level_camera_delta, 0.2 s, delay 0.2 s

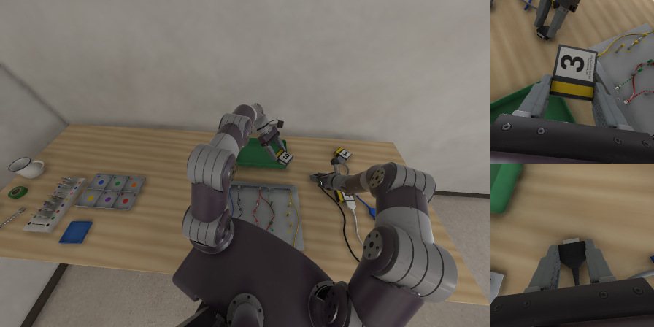R 370 735 436, -19 76 63, 96 0 28, 39. L 161 617 498, 53 71 -46, -66 1 -76, 60. Base. Camera 1560, 0 82 58, 100 0 0

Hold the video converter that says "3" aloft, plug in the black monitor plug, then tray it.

R495439496500489500462 L500500500500500500490 B500500500
